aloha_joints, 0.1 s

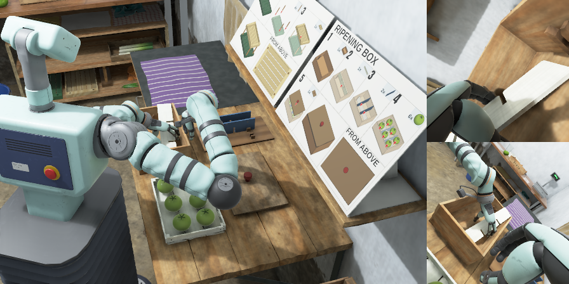R joints -28 71 48 143 118 -84 22, 286 -340 220, 0 0 -100, 82 58 1, 24, tips 13 21 104, 18 57 105, 3 58 105. L joints 58 5 -62 81 44 -58 27, 452 -191 36, 24 -11 -96, -36 91 -20, 74, tips 13 4 105, 18 -83 105, 3 -83 105. Torso joints 248. Base. Camera -846 -709 1149, 75 19 -63, 24 -97 0
[1.010, 0.093, -1.076, 1.417, 0.764, -1.011, 0.468, 0.92, 0.013, 0.004, 0.105, 0.018, -0.083, 0.105, 0.003, -0.083, 0.105, -0.494, 1.235, 0.840, 2.494, 2.065, -1.475, 0.390, 0.30, 0.013, 0.021, 0.104, 0.018, 0.057, 0.105, 0.003, 0.058, 0.105, 0.248, 0.000, 0.000, 0.000]

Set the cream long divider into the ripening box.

[1.010, 0.093, -1.076, 1.417, 0.764, -1.012, 0.468, 0.81, 0.013, 0.000, 0.105, 0.018, -0.078, 0.105, 0.003, -0.078, 0.105, -0.494, 1.235, 0.840, 2.494, 2.065, -1.475, 0.390, 0.29, 0.013, 0.020, 0.104, 0.018, 0.057, 0.105, 0.003, 0.057, 0.105, 0.248, 0.000, 0.000, 0.000]
